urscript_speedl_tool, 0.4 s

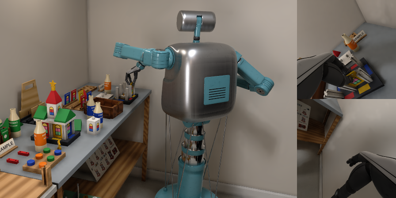R 496 664 2029, 4 100 -8, -49 9 87, 96, tips 15 -12 123, 21 106 124, 4 106 125. L -98 552 2027, 0 100 -1, 99 0 -11, 0, tips 15 -38 125, 21 -51 126, 5 -55 125. Base. Camera 664, 1 31 95, 100 -4 0

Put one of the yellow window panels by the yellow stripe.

speedl(in_tool([0.000, 0.000, 0.000, 0.00, 0.00, 0.00]), a=5) # right
rq_move(0) # right
set_thumb([0.000, 0.000, 0.000]) # right
set_index([0.000, 0.000, 0.000]) # right
set_middle([0.000, 0.000, 0.000]) # right
speedl(in_tool([0.000, 0.000, 0.030, 0.00, 0.00, 0.00]), a=5) # left
rq_move(254) # left
set_thumb([0.000, 0.000, 0.000]) # left
set_index([0.000, 0.000, 0.000]) # left
set_middle([0.000, 0.000, 0.000]) # left
set_base([0.000, 0.000, 0.000])
